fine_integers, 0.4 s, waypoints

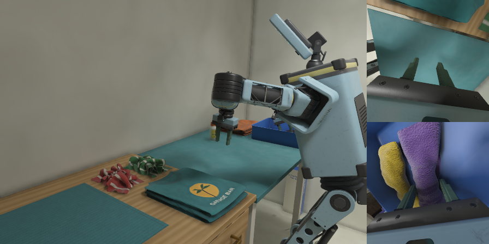R 350 -582 848, -44 1 -90, 90 -1 -44, 60. L 375 261 984, 11 -5 -99, 99 1 11, 46. Base. Camera -267 1374 1381, 60 -76 -24, -78 -62 2
34995,-58247,84827,-19730,-19568,4498,5953,37464,26056,98436,21302,21528,587,4611,0,0,0

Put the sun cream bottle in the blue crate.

37030,-57769,93728,-21109,-20963,2208,6095,37429,26047,98471,21299,21525,589,4611,2,1,-1
